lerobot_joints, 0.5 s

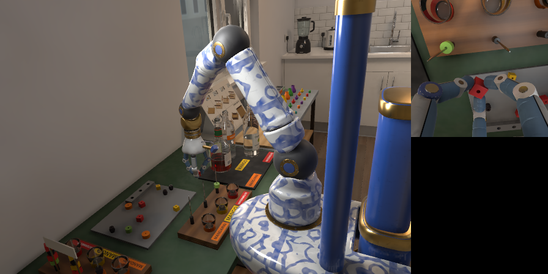R joints 2 25 -18 116 11 41 -81, 451 -119 144, 1 0 -100, 59 81 0, 19, tips 0 -17 146, 14 8 147, -17 10 146. Torso joints 535. Base. Camera -103 709 707, 48 -79 -39, -87 -48 -9
{"j1.pos": 2.3, "j2.pos": 24.9, "j3.pos": -17.5, "j4.pos": 115.7, "j5.pos": 11.4, "j6.pos": 40.7, "j7.pos": -80.9, "grip.pos": 13, "thumb_x.pos": 0.0, "thumb_y.pos": -17.1, "thumb_z.pos": 146.2, "index_x.pos": 14.3, "index_y.pos": 7.5, "index_z.pos": 146.8, "middle_x.pos": -16.8, "middle_y.pos": 9.7, "middle_z.pos": 146.5, "t1.pos": 534.7, "forward.pos": 0.0, "left.pos": 0.0, "turn_left.pos": 0.0}

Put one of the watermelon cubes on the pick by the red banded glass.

{"j1.pos": 11.0, "j2.pos": 19.4, "j3.pos": -18.4, "j4.pos": 117.0, "j5.pos": 8.8, "j6.pos": 44.7, "j7.pos": -94.8, "grip.pos": 3, "thumb_x.pos": 0.0, "thumb_y.pos": -13.2, "thumb_z.pos": 144.6, "index_x.pos": 8.3, "index_y.pos": 4.7, "index_z.pos": 144.4, "middle_x.pos": -9.6, "middle_y.pos": 6.1, "middle_z.pos": 143.5, "t1.pos": 534.7, "forward.pos": 0.1, "left.pos": 0.1, "turn_left.pos": 0.0}
